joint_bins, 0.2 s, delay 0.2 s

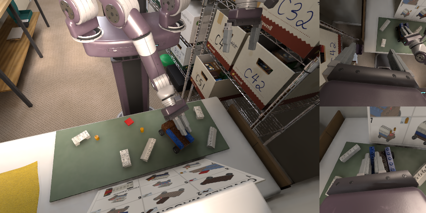R joints -41 29 87 36 36 -31 161, 502 110 78, 77 27 -57, 33 -94 0, 14. L joints 38 0 5 134 37 28 105, 354 339 328, 42 -3 -91, -10 -99 -1, 94. Torso joints 852. Base. Camera 772 -114 645, -58 22 -79, 30 95 5

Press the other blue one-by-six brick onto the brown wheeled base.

127 129 123 138 124 123 134 1 128 127 129 127 127 128 129 255 128 128 128 128
